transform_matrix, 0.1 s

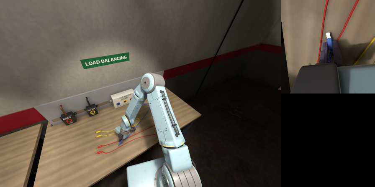R 360 236 19, -28 34 -90, 77 64 0, 11. Base. Camera 23 166 745, 75 -17 -64, -22 -98 0
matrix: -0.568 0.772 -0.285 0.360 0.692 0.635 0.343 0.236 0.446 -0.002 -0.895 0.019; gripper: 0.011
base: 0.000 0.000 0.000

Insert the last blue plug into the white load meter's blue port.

matrix: -0.568 0.773 -0.283 0.360 0.693 0.635 0.343 0.236 0.445 -0.002 -0.896 0.024; gripper: 0.000
